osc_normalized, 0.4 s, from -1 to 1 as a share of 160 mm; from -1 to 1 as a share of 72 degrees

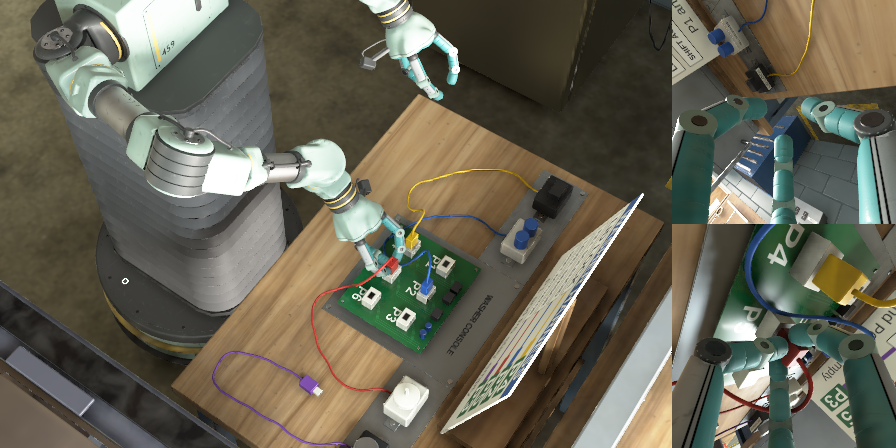R 647 -103 50, 62 0 -78, 78 0 62, 9, tips 0 -5 140, 16 4 145, -16 4 145. L 557 188 199, 62 -2 -78, -78 -1 -62, 35, tips 0 26 147, 22 -13 147, -21 -13 147. Base. Camera 1160 -918 1701, -33 42 -84, 81 58 -2

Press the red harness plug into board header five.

[0.000, 0.000, 0.015, 0.000, 0.000, 0.000, 0.49, 0.000, -0.183, 0.066, 0.212, 0.119, 0.114, -0.212, 0.119, 0.114, 0.002, 0.000, -0.001, 0.000, 0.000, 0.000, 0.52, 0.000, 0.000, 0.000, 0.000, 0.000, 0.000, 0.000, 0.000, 0.000, 0.000, 0.000, 0.000]
